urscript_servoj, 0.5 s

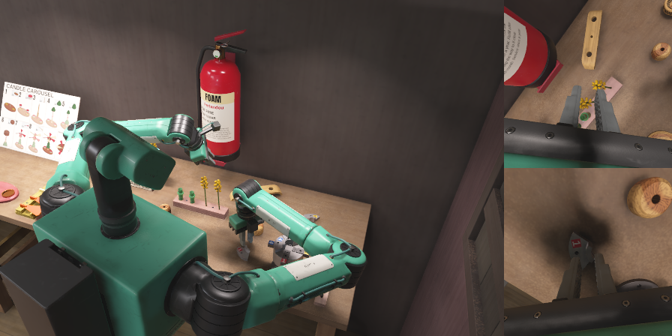R joints 71 22 -83 105 -107 94 13, 512 -17 61, 1 0 -100, 92 -38 1, 19. L joints 84 50 -71 123 -117 89 19, 591 193 269, 57 -7 -82, -64 -65 -40, 19. Torso joints 658. Base. Camera -334 -578 1085, 68 44 -58, 56 -83 3
servoj([1.2459, 0.3788, -1.4455, 1.8253, -1.8735, 1.6445, 0.2350]) # right
rq_move(212) # right
servoj([1.4692, 0.8659, -1.2344, 2.1395, -2.0438, 1.5508, 0.3279]) # left
rq_move(211) # left
set_torso([0.658])
set_base([0.000, 0.000, 0.0000])

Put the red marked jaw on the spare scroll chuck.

servoj([1.2141, 0.3797, -1.4721, 1.8009, -1.9067, 1.6153, 0.2263]) # right
set_base([0.000, 0.000, 0.0002])
